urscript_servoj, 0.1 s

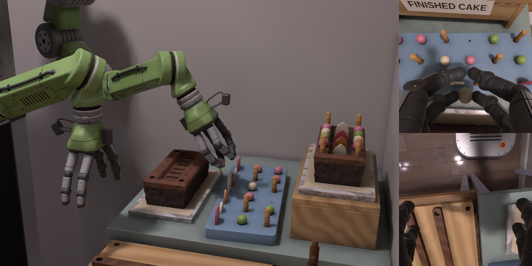R joints -10 -60 86 84 124 143 44, 337 -153 117, 0 0 -100, 0 100 0, 126, tips 18 -74 147, 18 74 147, -18 74 147, -18 -74 147. L joints -20 -26 68 69 16 -97 143, 560 88 127, 54 5 -84, 10 -99 1, 2, tips 18 10 144, 18 -8 144, -18 -16 146, -18 16 146. Torso joints 770. Base. Camera 920 -1035 587, -34 89 -32, 93 36 0
servoj([-0.1700, -1.0413, 1.5005, 1.4665, 2.1612, 2.4962, 0.7600]) # right
rq_move(0) # right
set_thumb([0.018, -0.074, 0.147]) # right
set_index([0.018, 0.074, 0.147]) # right
set_middle([-0.018, 0.074, 0.147]) # right
set_ring([-0.018, -0.074, 0.147]) # right
servoj([-0.3412, -0.4512, 1.1877, 1.1959, 0.2779, -1.6855, 2.5040]) # left
rq_move(252) # left
set_thumb([0.018, 0.010, 0.144]) # left
set_index([0.018, -0.008, 0.144]) # left
set_middle([-0.018, -0.016, 0.146]) # left
set_ring([-0.018, 0.016, 0.146]) # left
set_torso([0.770])
set_base([0.000, 0.000, 0.0000])

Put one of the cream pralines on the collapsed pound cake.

servoj([-0.1704, -1.0389, 1.4996, 1.4649, 2.1611, 2.4951, 0.7609]) # right
servoj([-0.3927, -0.6800, 1.2682, 1.3725, 0.2889, -1.7528, 2.5582]) # left
set_index([0.018, -0.007, 0.144]) # left
set_middle([-0.018, -0.007, 0.144]) # left
set_ring([-0.018, 0.008, 0.144]) # left
set_base([0.000, 0.000, 0.0001])
